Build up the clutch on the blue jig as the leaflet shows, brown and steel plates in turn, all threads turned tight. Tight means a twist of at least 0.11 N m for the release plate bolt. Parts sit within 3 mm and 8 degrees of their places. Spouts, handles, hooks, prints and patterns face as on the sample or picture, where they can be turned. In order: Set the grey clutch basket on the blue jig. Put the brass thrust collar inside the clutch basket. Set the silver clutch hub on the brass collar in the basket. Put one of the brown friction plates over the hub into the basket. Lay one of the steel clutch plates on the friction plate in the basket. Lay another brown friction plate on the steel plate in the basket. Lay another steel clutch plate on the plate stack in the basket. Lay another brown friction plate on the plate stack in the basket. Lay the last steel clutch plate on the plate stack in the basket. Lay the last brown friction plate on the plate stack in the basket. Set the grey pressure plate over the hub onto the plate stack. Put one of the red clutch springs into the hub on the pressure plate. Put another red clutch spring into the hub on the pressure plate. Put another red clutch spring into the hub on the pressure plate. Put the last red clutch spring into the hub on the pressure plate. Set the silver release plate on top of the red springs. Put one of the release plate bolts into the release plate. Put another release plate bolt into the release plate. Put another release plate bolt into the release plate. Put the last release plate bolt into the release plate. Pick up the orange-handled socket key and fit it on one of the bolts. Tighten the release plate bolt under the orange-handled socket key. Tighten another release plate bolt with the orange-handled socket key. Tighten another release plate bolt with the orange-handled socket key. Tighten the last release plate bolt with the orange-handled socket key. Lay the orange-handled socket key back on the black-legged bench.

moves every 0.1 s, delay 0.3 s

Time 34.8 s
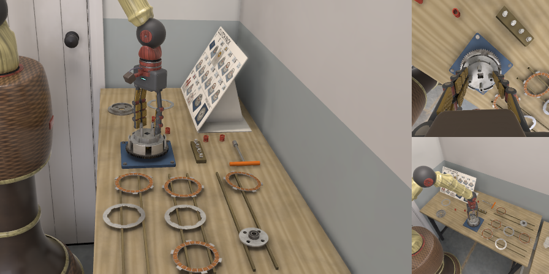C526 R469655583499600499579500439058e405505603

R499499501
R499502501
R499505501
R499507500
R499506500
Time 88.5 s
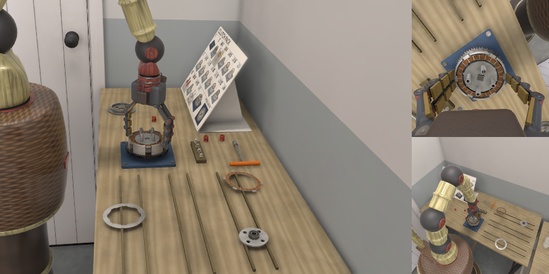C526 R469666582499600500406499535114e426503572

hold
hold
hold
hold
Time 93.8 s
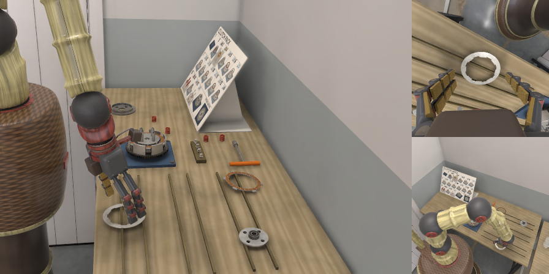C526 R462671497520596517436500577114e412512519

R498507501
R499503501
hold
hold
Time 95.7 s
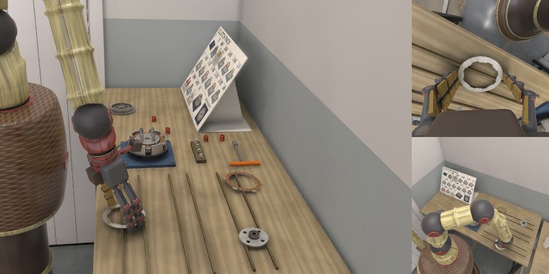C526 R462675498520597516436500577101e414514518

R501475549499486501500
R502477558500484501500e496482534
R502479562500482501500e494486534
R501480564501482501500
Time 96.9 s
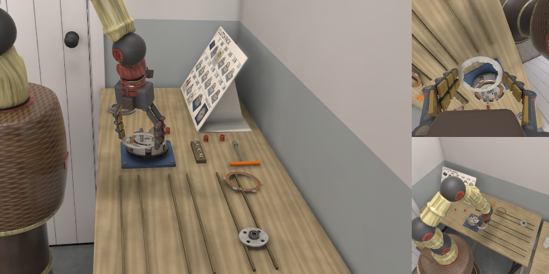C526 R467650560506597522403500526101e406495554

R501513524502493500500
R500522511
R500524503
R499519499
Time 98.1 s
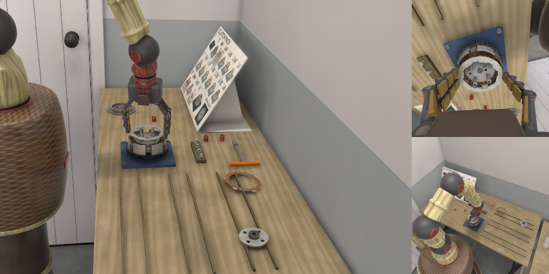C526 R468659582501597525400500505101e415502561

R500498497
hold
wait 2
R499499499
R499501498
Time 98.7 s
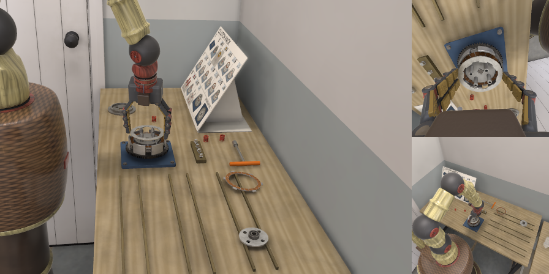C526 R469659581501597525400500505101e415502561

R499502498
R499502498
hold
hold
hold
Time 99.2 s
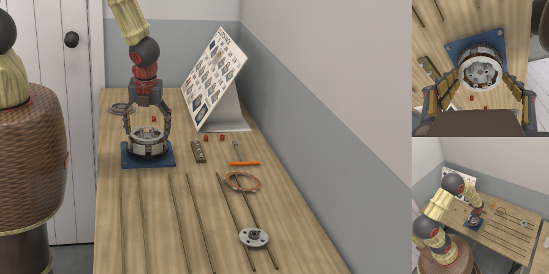C526 R469660581501597525400500505101e416502561

R499499499500500500512
hold
hold
R499498500
hold
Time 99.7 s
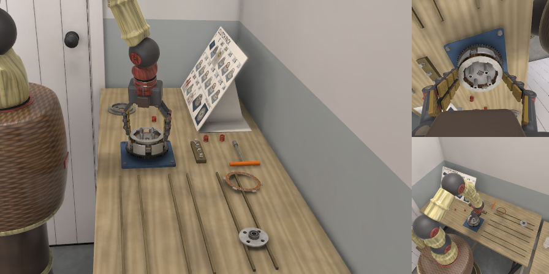C526 R469661581501597525400500505101e416502561

R499498499
hold
hold
hold
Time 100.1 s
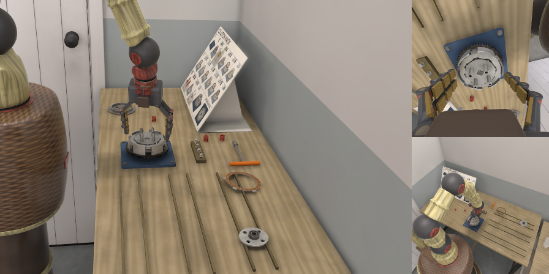C526 R469660581501597525400500505113e416502561

hold
R500496497500498500500
R502494493499495499513
R508493486498490498500
R514493480496485498500
R526496474495480498500
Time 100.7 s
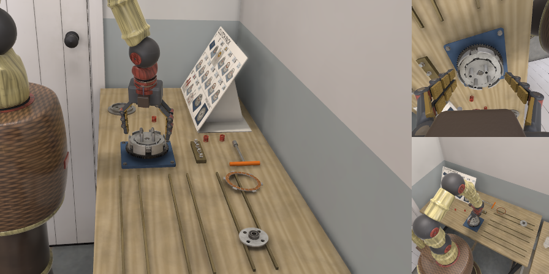C526 R469660581501597525400500503113e416502561

R536501471494477498500
R547505473495476498500
R552507476495477498500
R556508479495478498500
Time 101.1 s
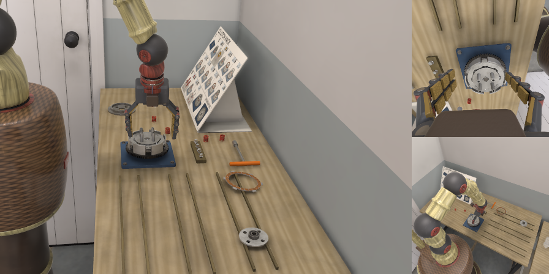C526 R477658572498598519402502480119e422504558

R557508480495479498500
R558508481495479499500
R558509481495479499500
R559509481496479499500
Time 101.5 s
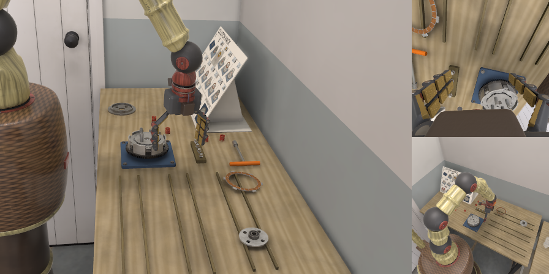C526 R499662561494599512414501449126e438513556

R557509481496479499500
R551507483497481500500
R542506486497484500500
R530503490498489500500
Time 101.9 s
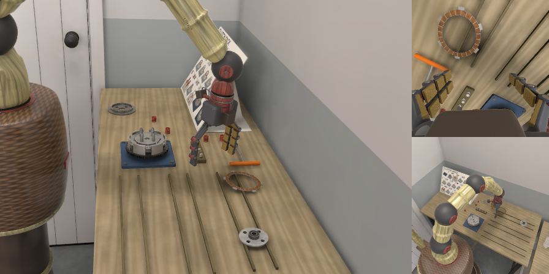C526 R523666552491600503434497425126e453527554

R518501495499494499500
R508499498499497499500
hold
R499498500500500499500
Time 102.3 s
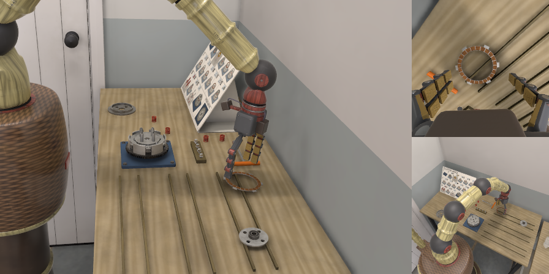C526 R539669546489599498450493413126e462537553

hold
R499499500
R500501501499500499500
R500504501498500497500
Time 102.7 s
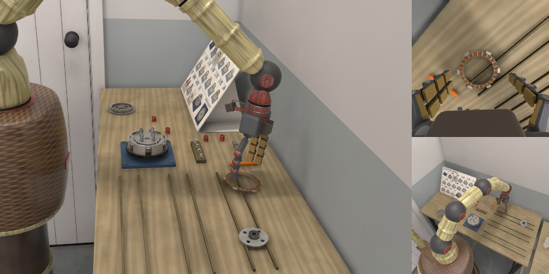C526 R540669546490599497452493413126e462537553

R500508502498500496500
R499511501498500496500
R498513501498500497500
R498512500
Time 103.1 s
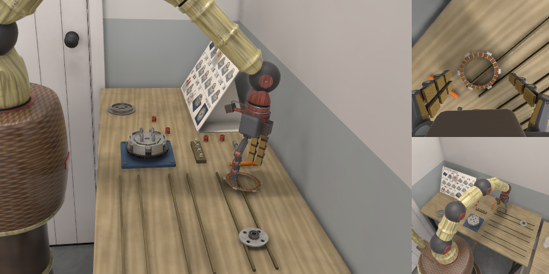C526 R541671546492600496452492413126e462537554

R498509499499500499500
R498505499
hold
hold
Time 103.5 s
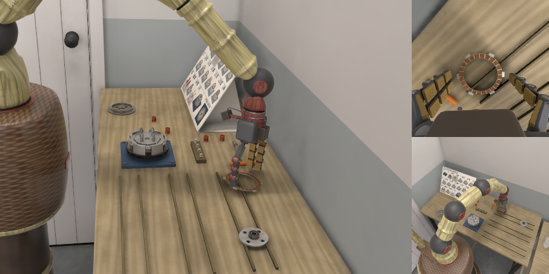C526 R540676547496600493451492413126e462540555

hold
R499499500500500500485
hold
hold
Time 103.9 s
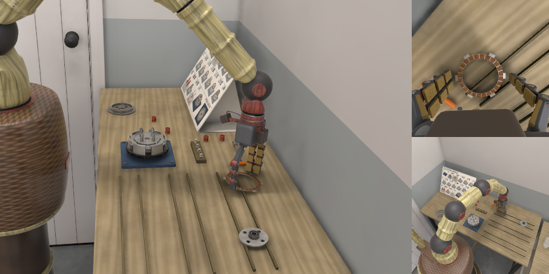C526 R540677547496600493451492413126e462540555

hold
hold
R499498499
hold
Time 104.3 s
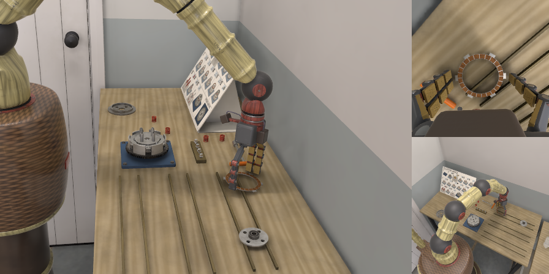C526 R540678547496600493451492413125e462540555

hold
hold
R499498500500500500495
hold
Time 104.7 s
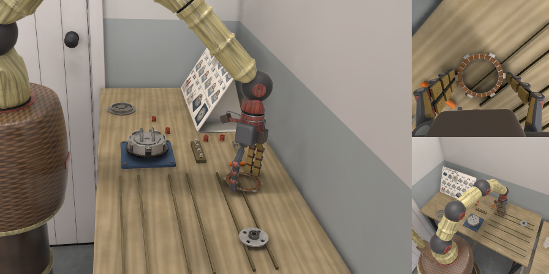C526 R540677547496600493451492413114e462540555

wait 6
R498498500
hold
hold
hold
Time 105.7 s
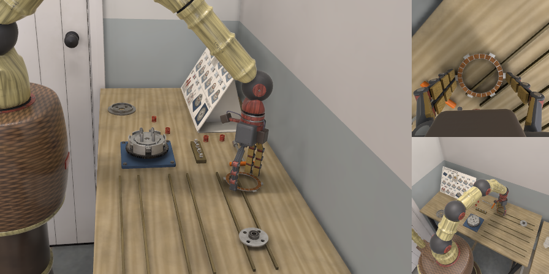C526 R540677547496600493451492413114e462540555

R499493500
R497487500500499499500
R490477501500498499500
R481469503501497500500
R470461506501496500500
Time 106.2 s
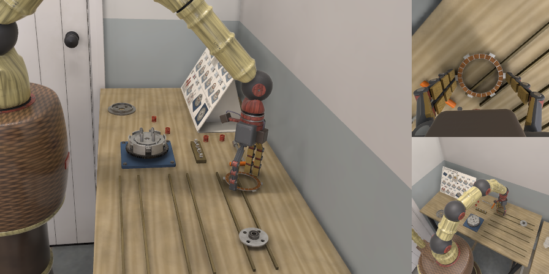C526 R540676547496600493451492413114e461538555

R458459507501494500500
R450460509501492500500
R447461511501491500500
R445468516501489500500
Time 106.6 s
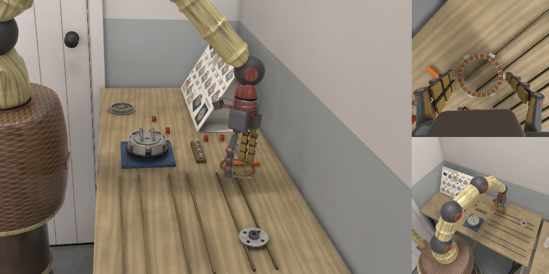C526 R531664549498600494456493411114e450522556

R444477521501487500500
R443486527501485500500
R443493532502482499500
R442497535502481499500
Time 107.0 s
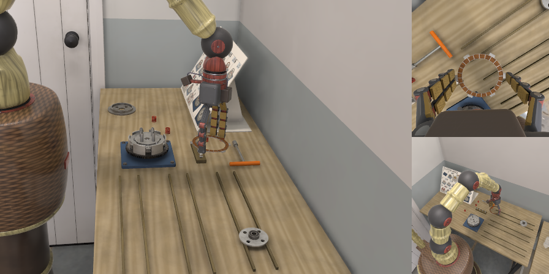C526 R510649555501600495469495405114e431505559

R442499535502481498500
R446502532502482498500
R452507528501484499500
R465514521501488499500
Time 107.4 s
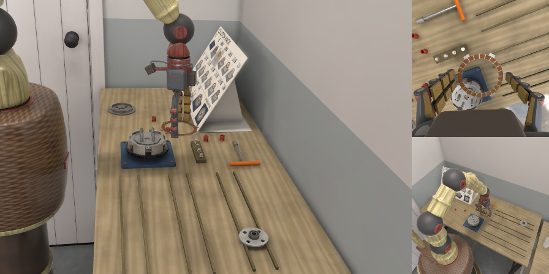C526 R487647569505600497494497400114e414497565

R477522514501492500500
R488526507
R495526502
R498519499
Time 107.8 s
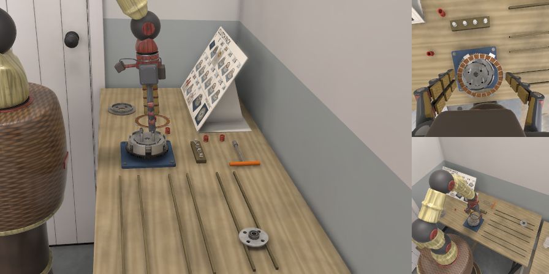C526 R470651581509600498514497401114e408496568

R498511499
R498504499500499499500
hold
hold
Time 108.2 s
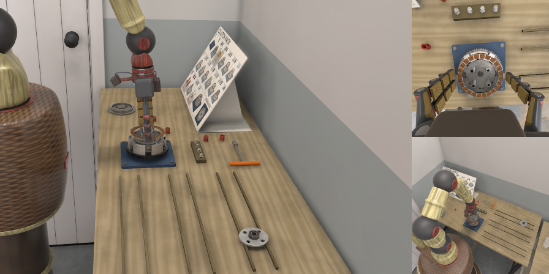C526 R468661582508600499516498401114e413501570

hold
hold
hold
hold
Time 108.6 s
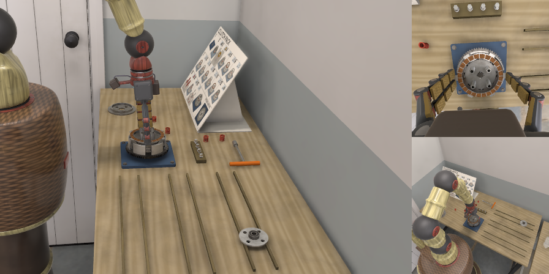C526 R468662582508600499517498401114e414501570

R500498498
hold
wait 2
R499500499
R499502499
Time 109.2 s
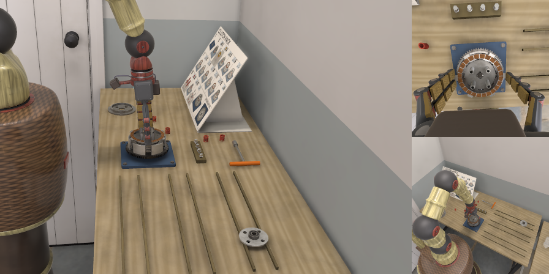C526 R468662582508600499516498401114e414501570

R499504499
R499504499501501500500
R498504499
R498504499500500500500
hold
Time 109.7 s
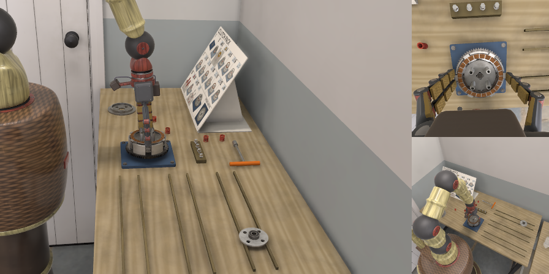C526 R468664582508600499516498401114e415502570

hold
hold
R499499499500500500512
hold
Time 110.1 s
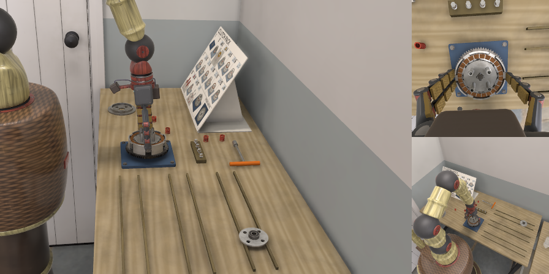C526 R468665582508600499516498401114e416503571

hold
hold
hold
hold
hold
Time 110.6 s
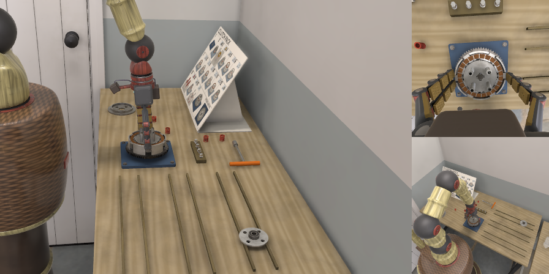C526 R468665582508600499516498401122e416503571

hold
R499493499
R499486500
R498477503
R495470508500500500470
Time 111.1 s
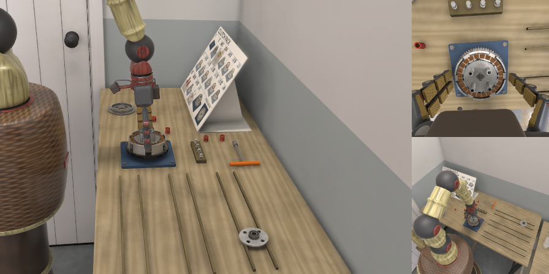C526 R468665582508600499516498401126e416503571

R491465519
R486465530500500501500
R481472543500500502500
R476482552501500503500
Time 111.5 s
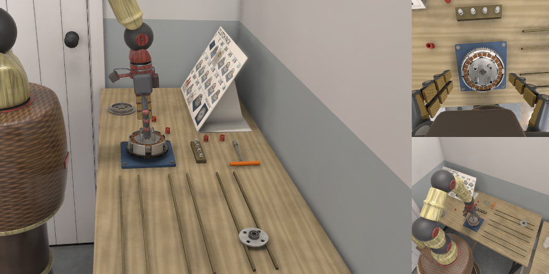C526 R466654586509600499516498401126e407497570

R474495557501500503500
R474505558501500503500
R473515558
R473520558502500502500
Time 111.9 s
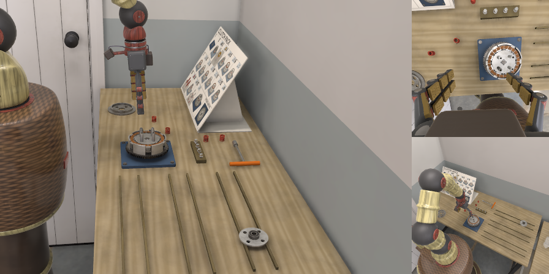C526 R458646607507600499516498401110e400493576

R472522558502500503500
R473522559
R473522559501500502500
R473522557501500502500
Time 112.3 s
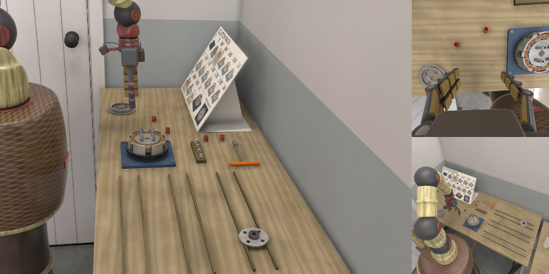C526 R449654632504600499516498401096e402499591

R475520552
R478517545502500502500
R484512532
R490507520
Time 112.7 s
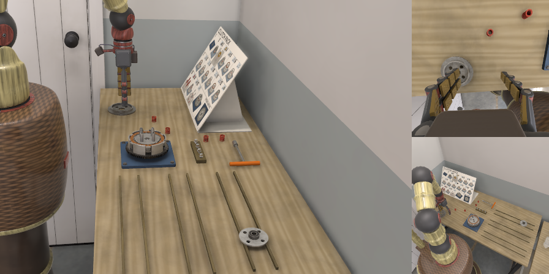C526 R439663656502600498516498401096e403507608

R495503509502500501500
hold
hold
hold
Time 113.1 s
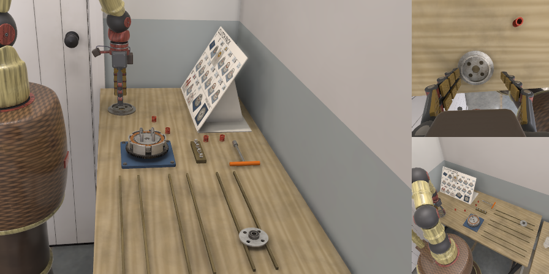C526 R435667666501600499516499401096e403512614

R499501501
R500503502
R501507504
R501510504
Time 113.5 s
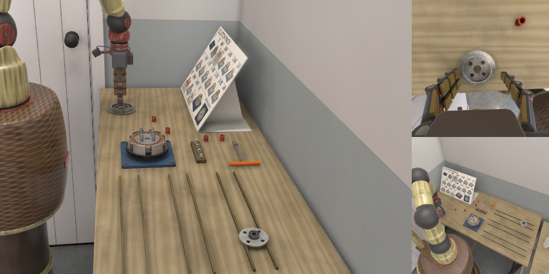C526 R435667666500600500516500401096e403512615

R500513503
R500512501
R500508500
R499505498
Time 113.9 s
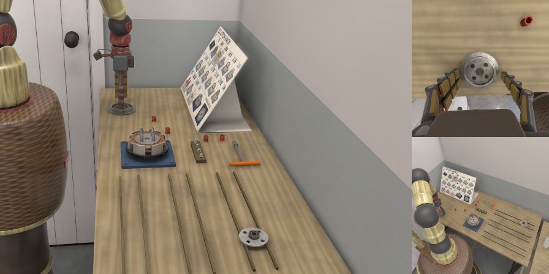C526 R436672668500600500516500401096e405516618

hold
R499499499
hold
R499498499500500500479
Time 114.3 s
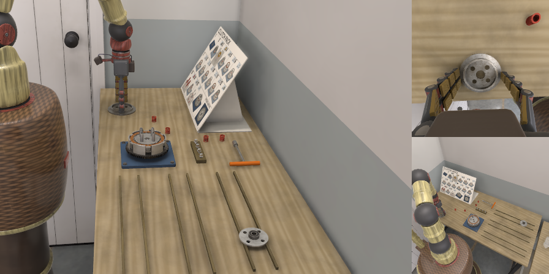C526 R436675668500600500516500401096e405518619

hold
hold
hold
hold
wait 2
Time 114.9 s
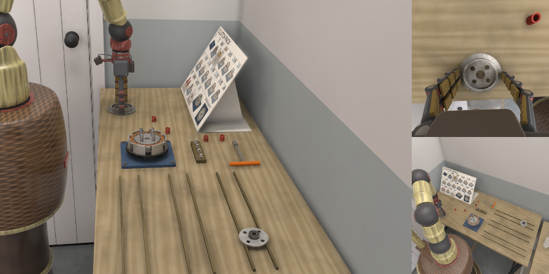C526 R436675668500600500516500401093e405518619

hold
hold
hold
R500499499500500500492
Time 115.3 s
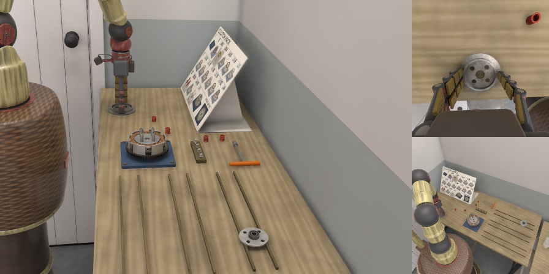C526 R436675668500600500516500401081e405518619

hold
hold
hold
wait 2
R499494499
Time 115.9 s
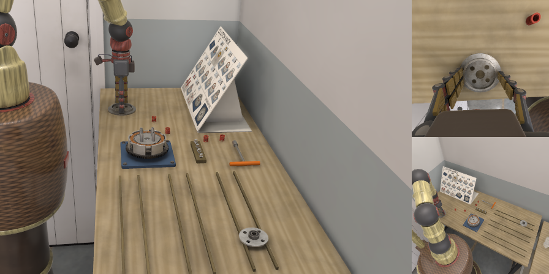C526 R436675668500600500516500401081e406518619

R499489498
R502481492
R506476483
R511471471
R515470461
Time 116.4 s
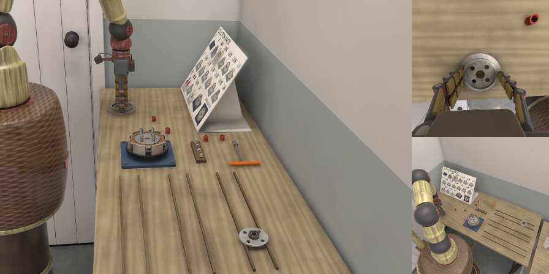C526 R436672668500600500516500401081e405515617

R519471452
R521472448499501500500
R521473446
R522474445
